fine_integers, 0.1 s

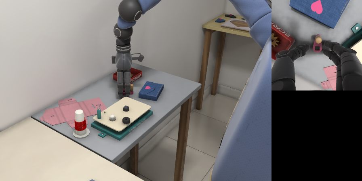R 673 -81 27, 0 -1 -100, -60 80 -1, 45, tips 0 -34 176, 15 33 178, -15 33 178. Camera -22 822 653, 50 -71 -49, -82 -58 1
67320,-8054,2743,-10015,29765,-128,4526,0,-3450,17623,1517,3327,17798,-1517,3326,17835

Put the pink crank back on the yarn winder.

67303,-8012,2105,-10010,29750,-138,4520,0,-3462,17618,1517,3306,17786,-1517,3305,17824
